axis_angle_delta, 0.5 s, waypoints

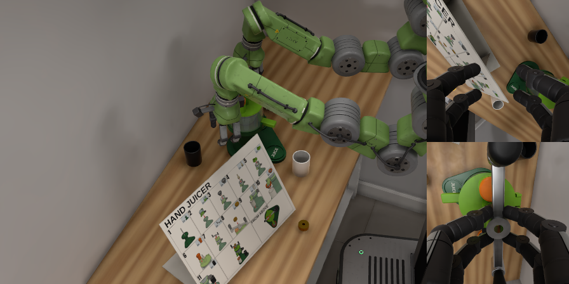R 601 -118 322, 20 -3 -98, 96 -21 20, 9, tips 19 -11 146, 18 13 146, -18 12 146, -18 -13 146. L 613 162 381, 15 -14 -98, 47 -86 20, 42, tips 18 29 147, 18 -29 147, -18 -29 147, -18 29 147. Base. Camera 337 1259 1572, 18 -65 -74, -98 -19 -8

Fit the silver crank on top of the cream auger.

right position: 0.0 0.0 -1.2; gripper: 0.0; thumb: 0.0 1.5 -0.7; index: 0.0 -1.9 -0.9; middle: 0.0 -1.8 -0.8; ring: 0.0 1.9 -0.9
left position: 0.0 0.0 0.0; rotation: 0.88 0.48 -0.05 0.1; gripper: 4.2; thumb: 0.0 0.0 0.0; index: 0.0 0.0 0.0; middle: 0.0 0.0 0.0; ring: 0.0 0.0 0.0
base: 0.0 0.0 0.0
